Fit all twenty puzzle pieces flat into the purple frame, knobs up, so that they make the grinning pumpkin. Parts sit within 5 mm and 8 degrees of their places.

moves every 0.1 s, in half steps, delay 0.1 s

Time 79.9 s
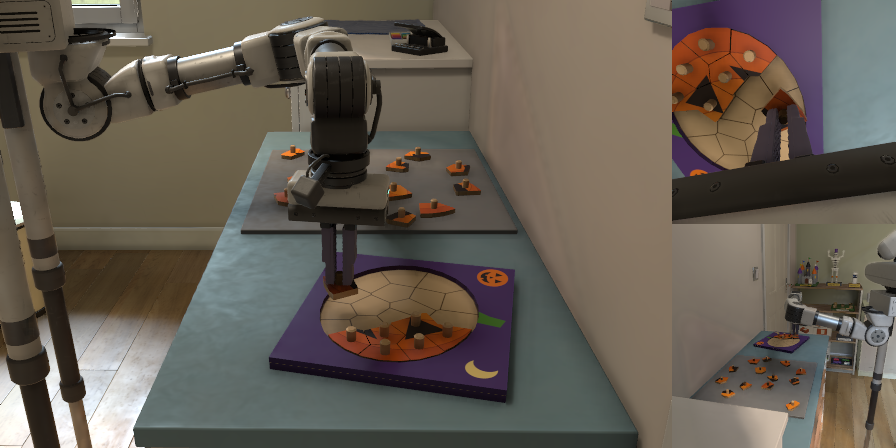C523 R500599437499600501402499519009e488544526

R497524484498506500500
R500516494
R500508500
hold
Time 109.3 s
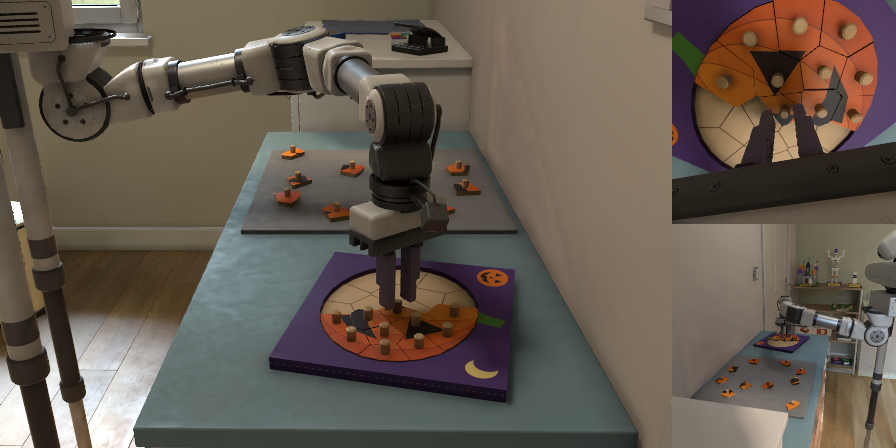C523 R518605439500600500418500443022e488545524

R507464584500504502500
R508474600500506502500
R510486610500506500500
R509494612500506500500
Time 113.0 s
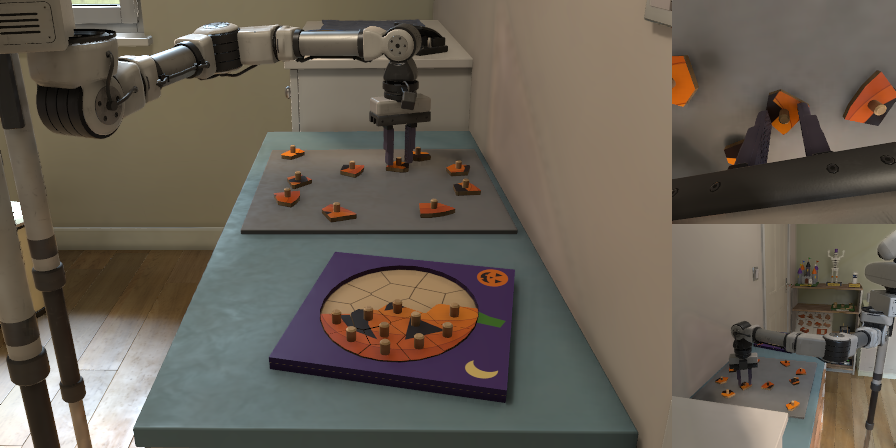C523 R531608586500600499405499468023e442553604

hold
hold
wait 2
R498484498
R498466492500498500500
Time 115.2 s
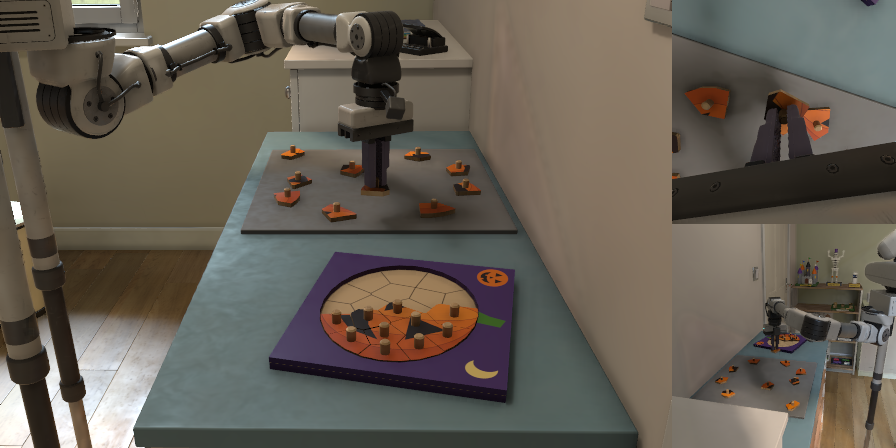C523 R515595513500600500413500450009e462541587

R478500393500492500500
R476500393500492500500
R476500393500492500500
R478500393498490500500
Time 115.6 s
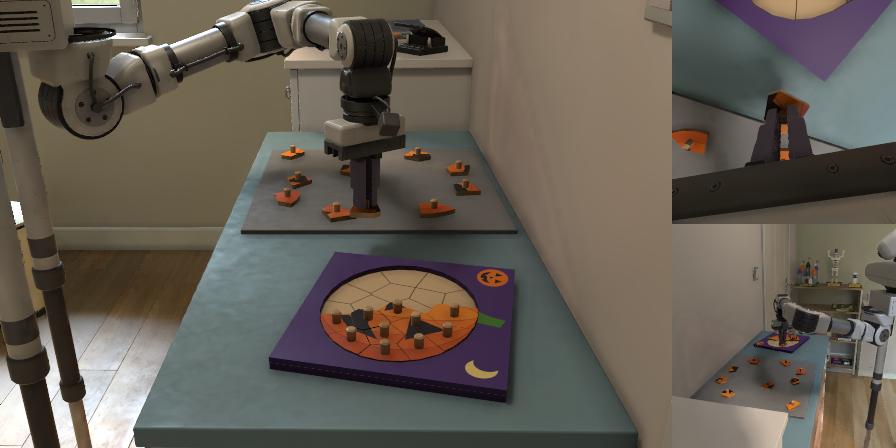C523 R510595490500600500417500445009e473538573

R478500393498490500500
R478500393500492500500
R478506393500492500500
R478512397498492500500
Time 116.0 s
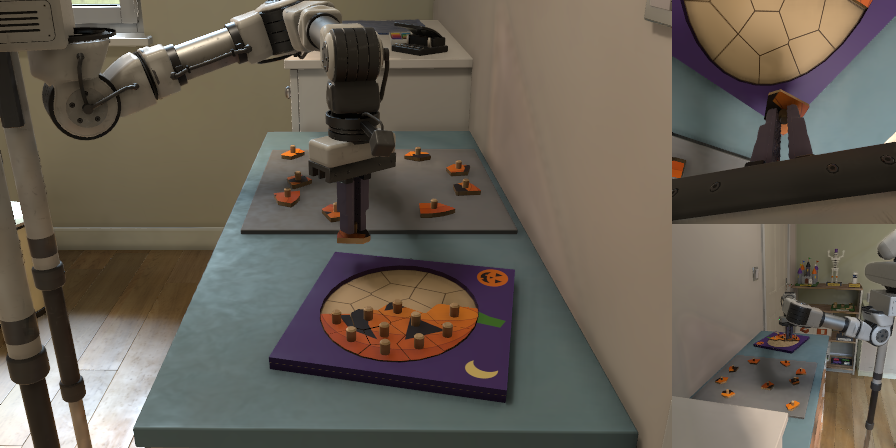C523 R505595467499600500421499439009e481537555

R480520409498494498500
R483528423500494498500
R488532444500496500500
R493532466
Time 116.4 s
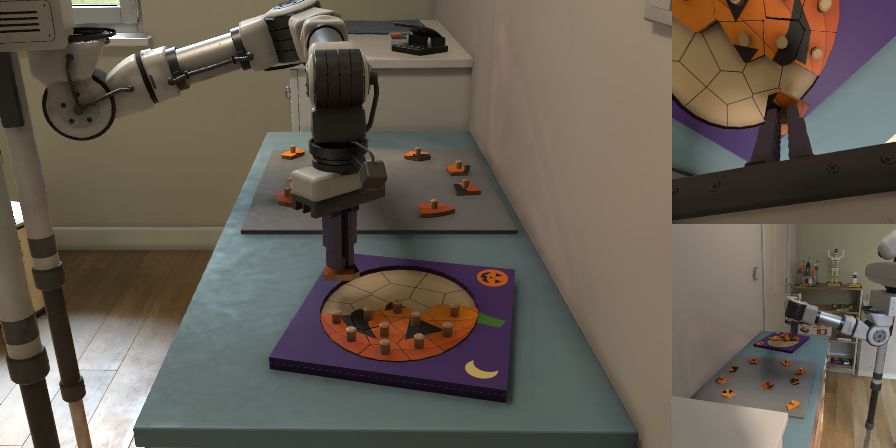C523 R500599447500600500424500435009e485538537

R497524484498498500500
R500516494
R500508500
hold
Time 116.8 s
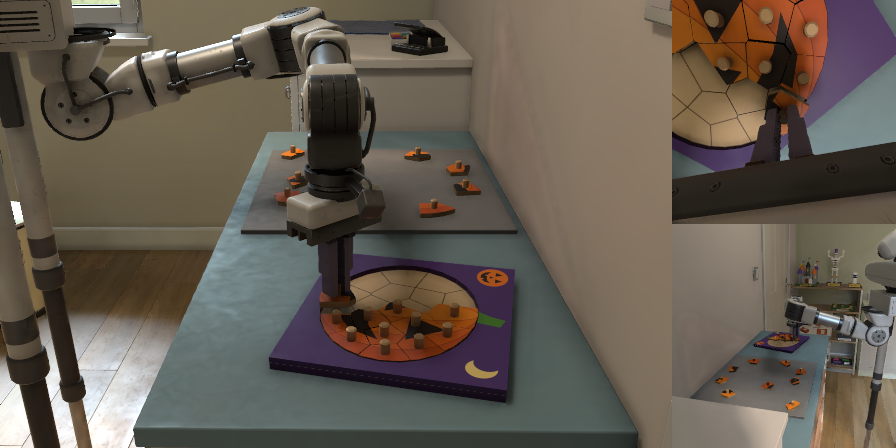C523 R499604443500600499425499434009e487540533

hold
hold
R500502500
R502506500
R502508500
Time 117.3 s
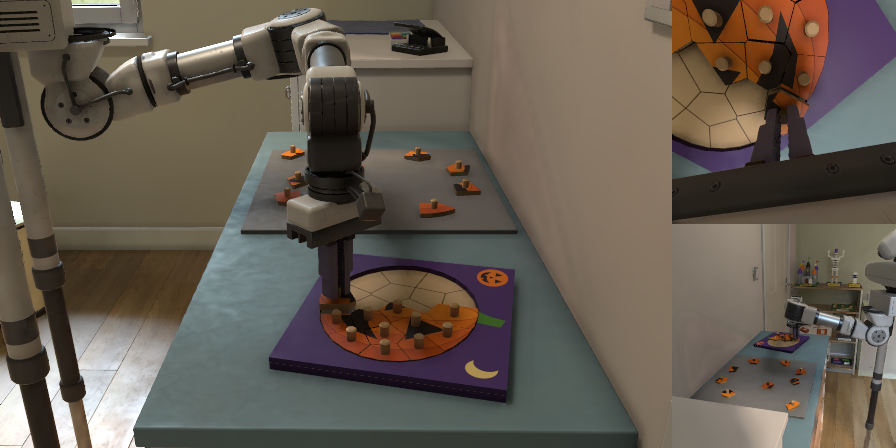C523 R499605443500600499425499434009e487541533

R502510500500502500500
R500510500
R500510500
R500508500
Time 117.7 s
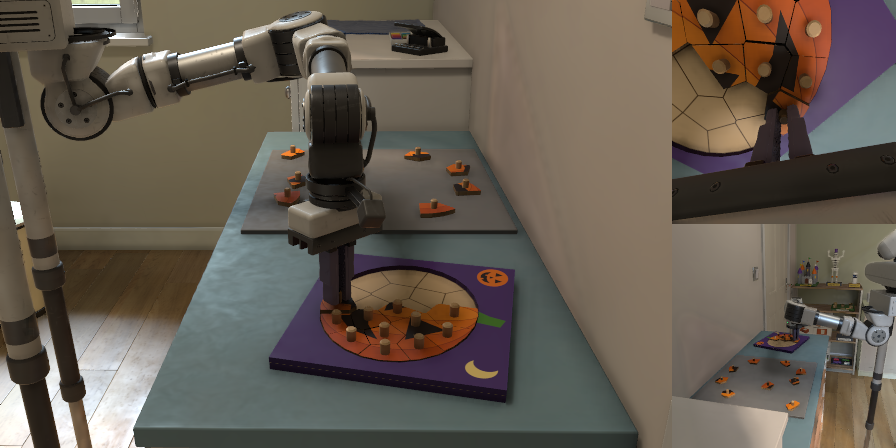C523 R499607443500600499424499435009e487542533

hold
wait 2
R500500500500500500512
hold
hold
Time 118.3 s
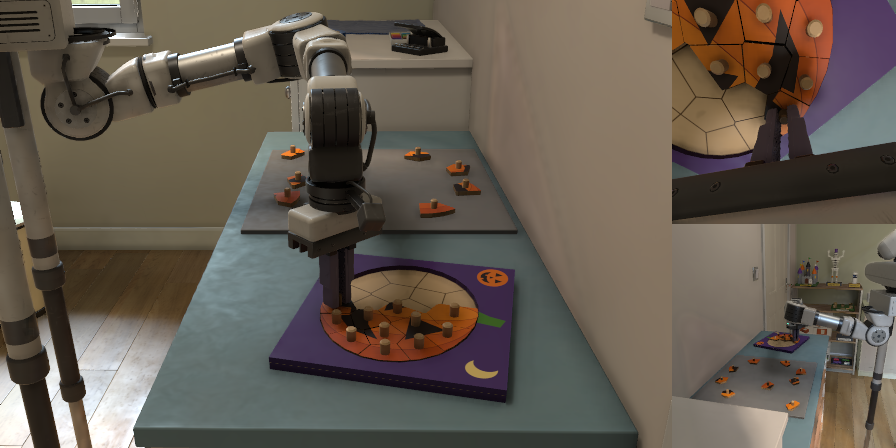C523 R499608443500600499424499435009e487542533

hold
hold
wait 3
R500482502
R498464510
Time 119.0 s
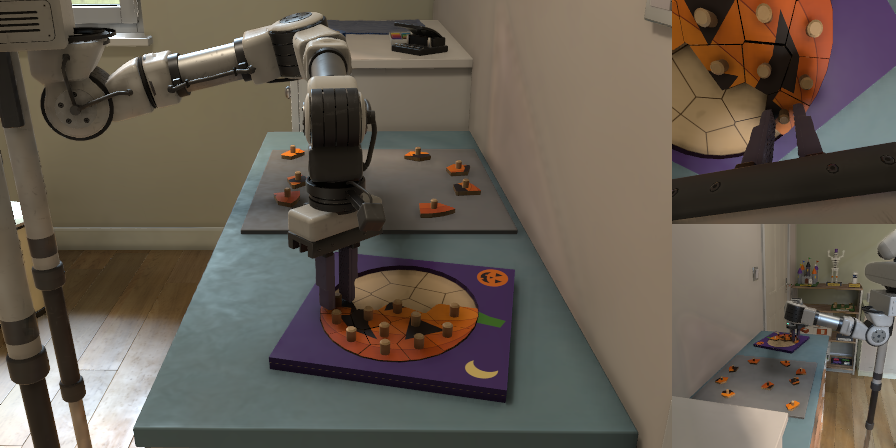C523 R499608443500600499424499435021e487542533

R495456532e491482532
R490458556500502500510e488484555
R489464583500504500500
R486472599502506500500
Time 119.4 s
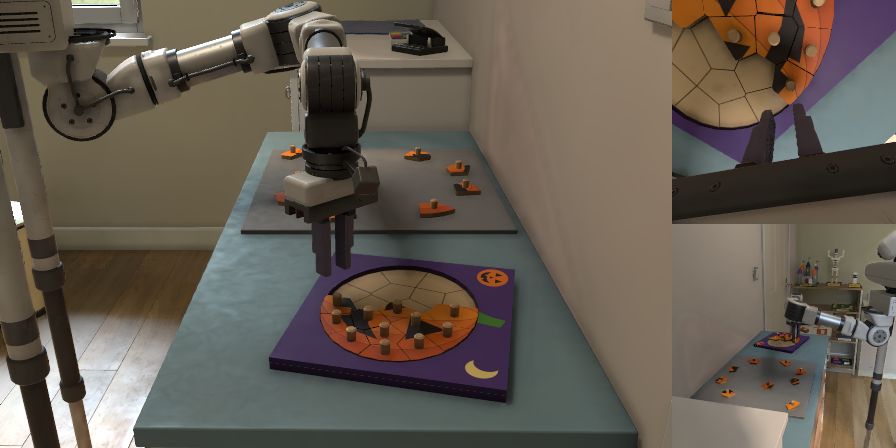C523 R498599451500600499424499435021e485539539

R484486607502508502500
R484494609500508502500
R484500609500506502500
R484500609500506500500
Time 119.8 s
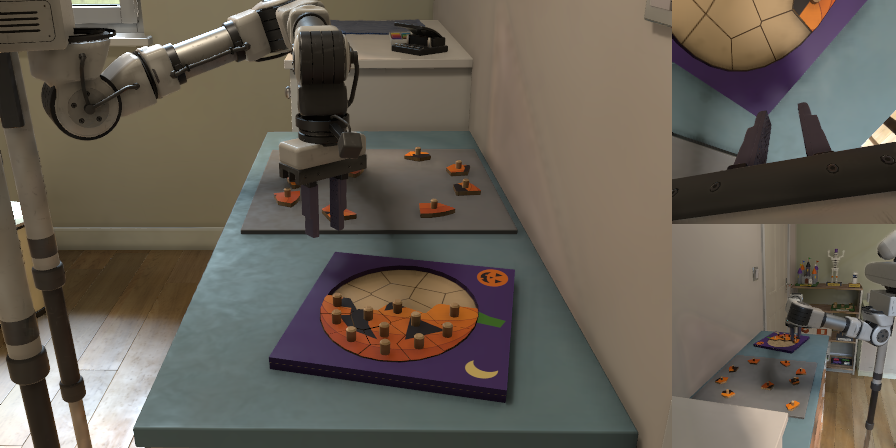C523 R495596474500600499420499440031e478536561

R484500609500506500500
R486500609502506502500
R486502609502508502500e431518587
R484502609502508502500e425522583
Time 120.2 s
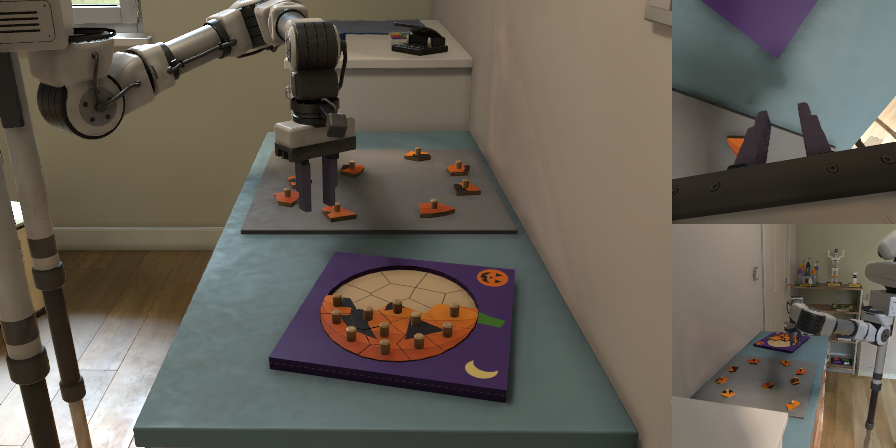C523 R492596497500600499418499443031e466538581

R484500609500506500500
R484498607500506500500
R484500607500506500500
R486500609502506502500
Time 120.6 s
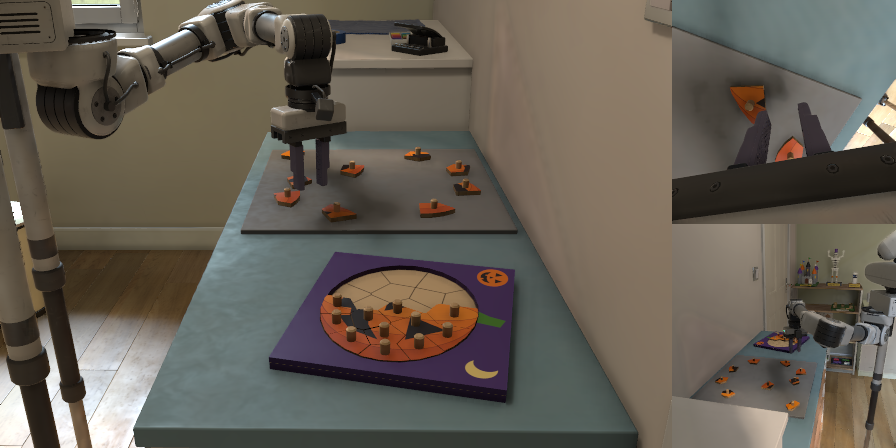C523 R489596520500600499415499448031e448542599

R486500609502506502500
R486500607500508500500
R484500609500508500500
R484500609502506500500
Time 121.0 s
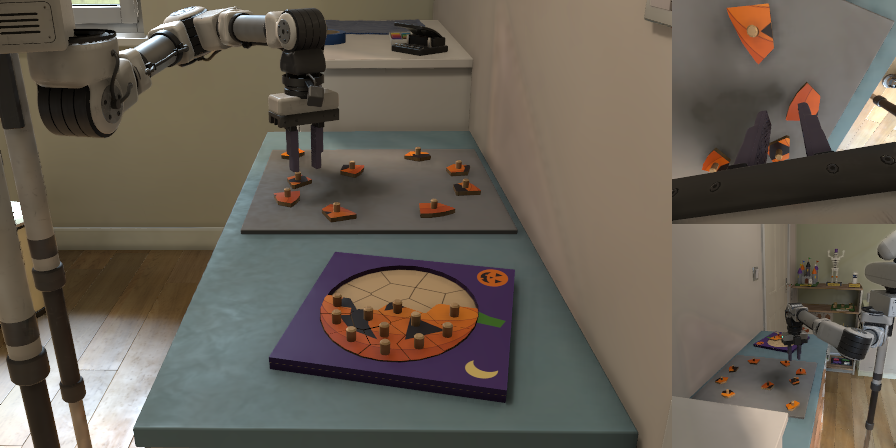C523 R486596544500600499412499452031e428547610

R484500609502506500500
R486500609500506500500
R486500609500506500500e426502507
R486500609502506502500e428484503
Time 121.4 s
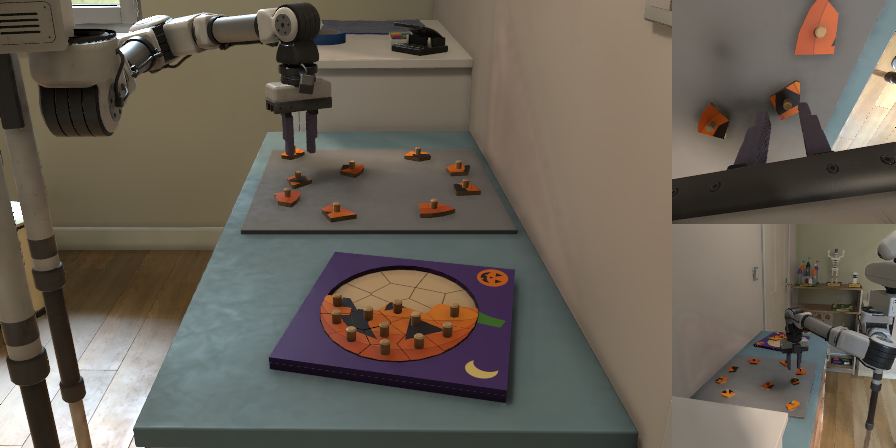C523 R483596567500600499410499456031e409551615

R484500609502508500500e438488499
R484502609500508500500
R484506609500506500500
R486510605502506500500
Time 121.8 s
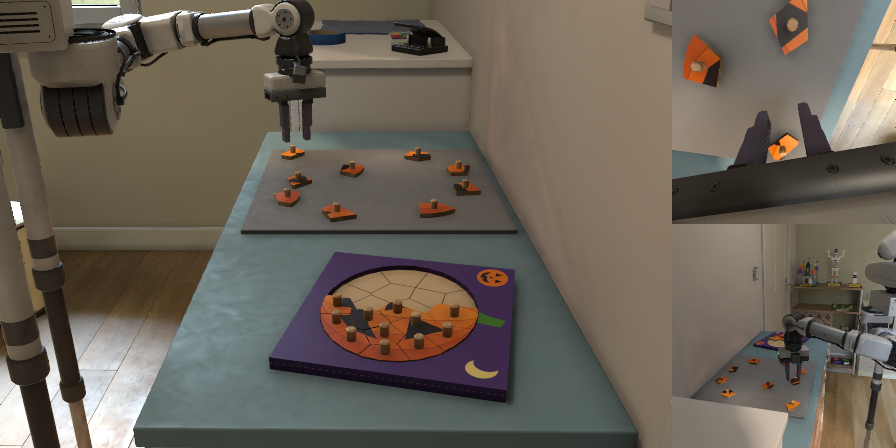C523 R480596590500600498408499461031e395550615

R488516593
R491522574502502500500
R494524548
R497520526
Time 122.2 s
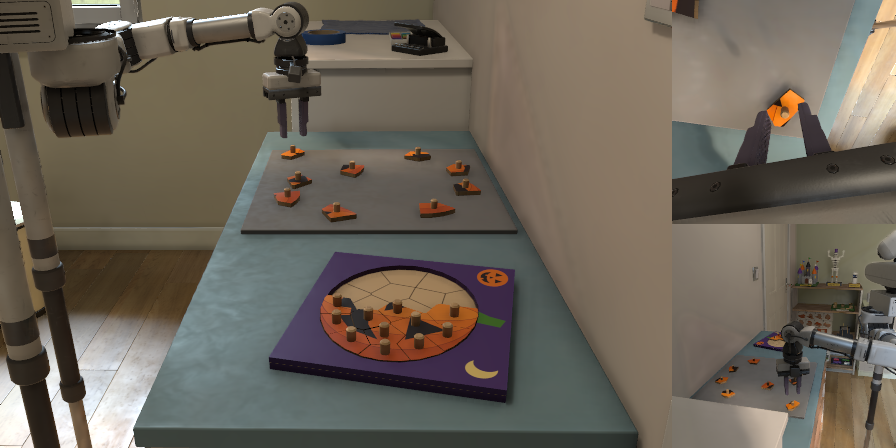C523 R477600609500600499407499463031e388553615

R498512510
hold
R500500500500502500500
hold
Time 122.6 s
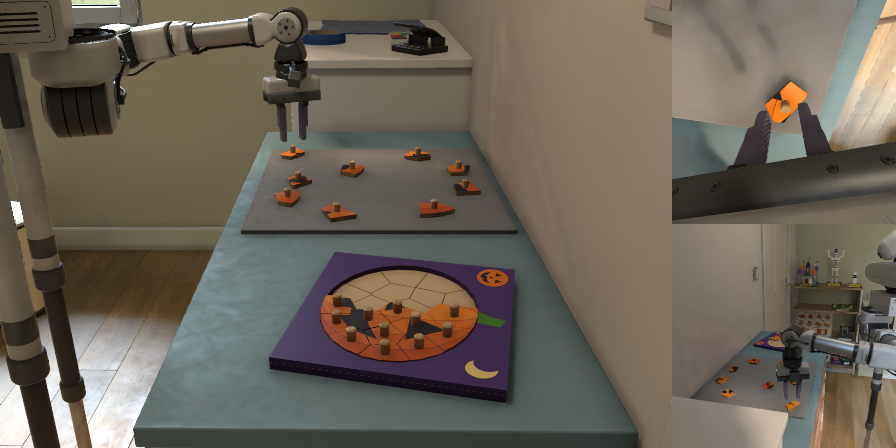C523 R477602611500600500407500464031e388555615

hold
R500514498
R498526498
R498528498
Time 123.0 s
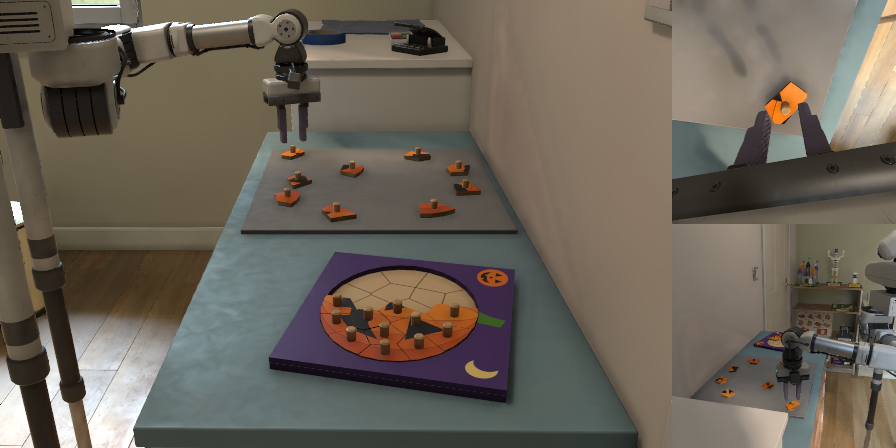C523 R477604611500600499407499464031e388555615

R500520500500500500468
R500512500
R500506500
hold
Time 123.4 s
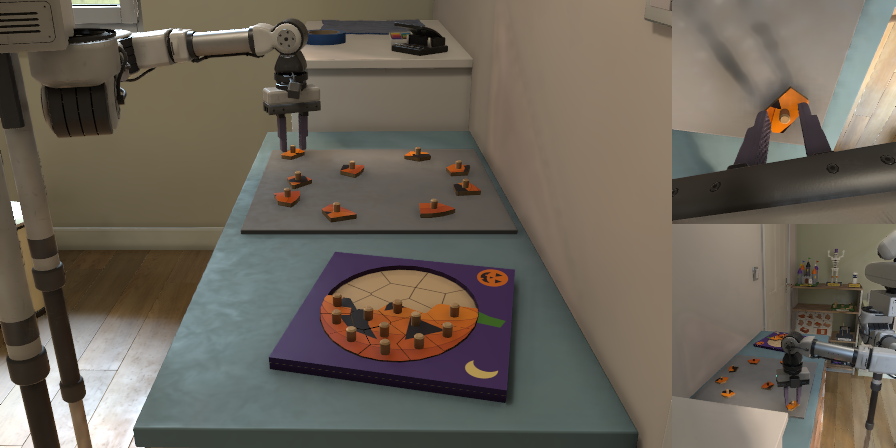C523 R477608611500600499407499464030e387557615

hold
hold
hold
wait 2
R500482496
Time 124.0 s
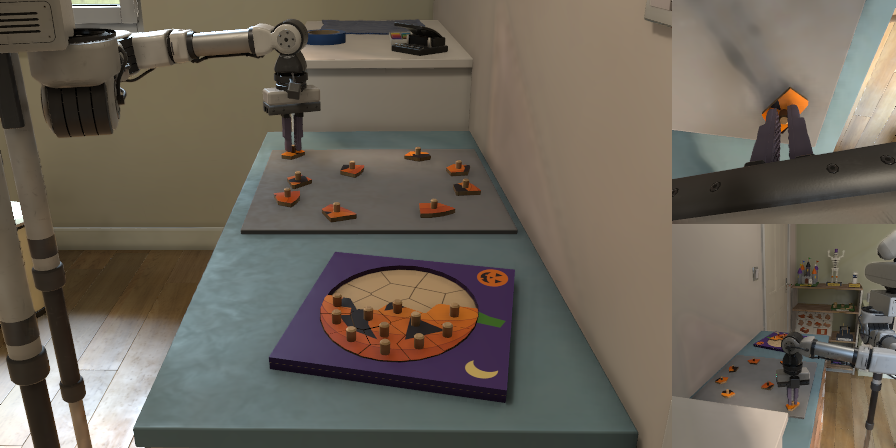C523 R477608611500600499407499464010e387558615

R504464490500498500500
R509454470500494500500
R516454447500488500500
R523460423500482500500
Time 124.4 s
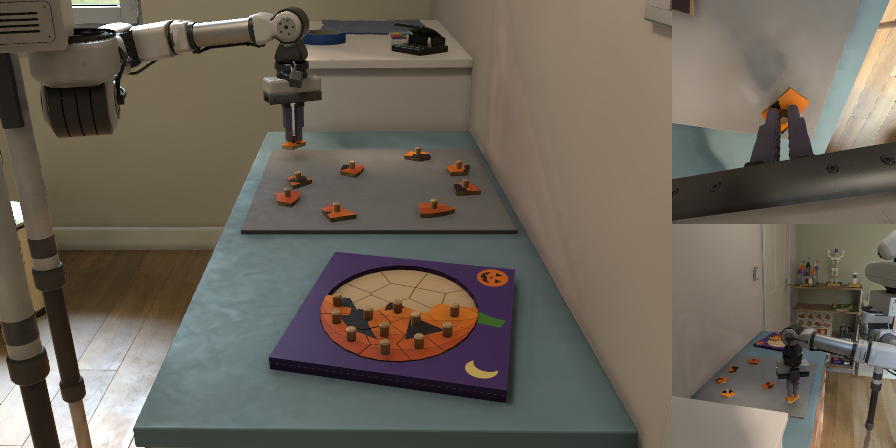C523 R478600606500600499408500461010e388554615

R528470405500476500500
R530484395500474500500
R530492393500474500500
R530498393498474500500
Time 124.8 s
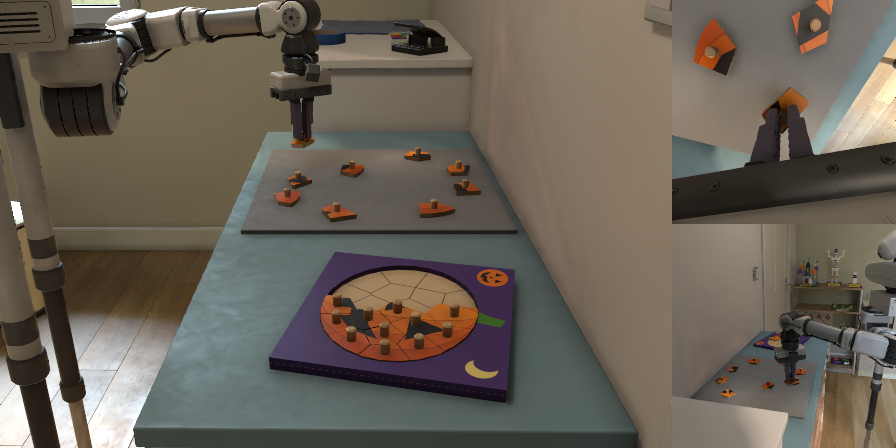C523 R484595586499600500416500446010e398548615

R530500393498474500500
R530500393500474500500
R530500395500472500500
R530500395500472500500
